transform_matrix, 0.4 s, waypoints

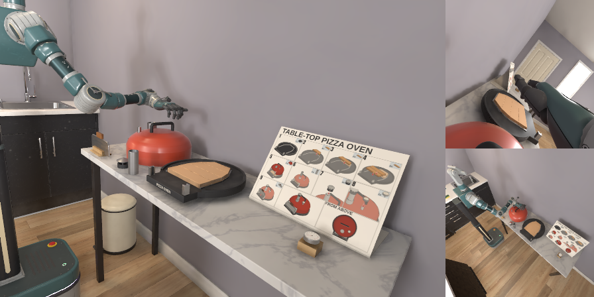R 558 -467 1056, 6 -58 -82, 4 -82 58, 0, tips 64 96 79, 23 80 105, 5 84 111, -14 79 106, -32 69 91. Base. Camera -197 -1472 1284, 72 65 -26, 69 -72 9
matrix: 0.998 0.038 0.057 0.558 0.064 -0.815 -0.576 -0.467 0.024 0.578 -0.816 1.056; gripper: 0.000; thumb: 0.064 0.096 0.079; index: 0.023 0.080 0.105; middle: 0.005 0.084 0.111; ring: -0.014 0.079 0.106; little: -0.032 0.069 0.091
base: 0.000 0.000 0.000

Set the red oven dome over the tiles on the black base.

matrix: 0.998 0.038 0.057 0.558 0.063 -0.816 -0.575 -0.467 0.024 0.577 -0.816 1.056; ring: -0.013 0.079 0.105
base: 0.006 0.053 0.000
